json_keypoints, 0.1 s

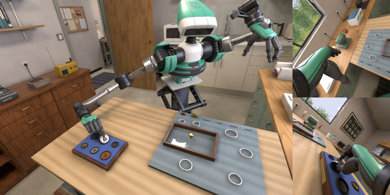R 310 -695 64, 65 23 -73, 68 25 69, 6, tips 15 31 124, 16 61 126, 7 44 70, -10 41 63, -22 40 56. L 493 27 363, 0 0 -100, -100 0 0, 96, tips 15 12 123, 21 -106 124, 4 -106 125, -13 -107 122, -28 -104 102. Base. Camera 905 -671 564, -81 31 -49, 39 92 -8
{"right": {"points": [232.2, -722.5, 151.0, 301.0, -698.4, 54.7, 318.7, -692.0, 72.5], "thumb": [14.7, 31.5, 124.4], "index": [15.7, 61.2, 126.1], "middle": [6.7, 43.7, 69.6], "ring": [-10.3, 41.5, 63.4], "little": [-22.1, 40.0, 56.3]}, "left": {"points": [493.0, 27.0, 482.7, 434.9, 26.8, 362.7, 550.9, 27.0, 362.7], "thumb": [15.1, 12.0, 123.1], "index": [21.1, -105.7, 124.2], "middle": [4.0, -106.2, 125.3], "ring": [-12.5, -106.9, 121.6], "little": [-28.1, -104.4, 102.2]}, "base": [0.0, 0.0, 0.000]}

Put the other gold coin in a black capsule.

{"right": {"points": [232.2, -722.4, 151.1, 301.1, -698.3, 54.9, 318.7, -692.0, 72.6], "thumb": [14.8, 31.6, 124.4], "index": [15.6, 61.2, 126.0], "middle": [5.8, 43.4, 71.6], "ring": [-10.3, 41.0, 65.2], "little": [-21.7, 39.9, 57.0]}, "left": {"points": [493.0, 27.0, 482.7, 435.0, 26.9, 362.7, 551.0, 27.1, 362.7]}, "base": [0.1, 0.1, 0.000]}
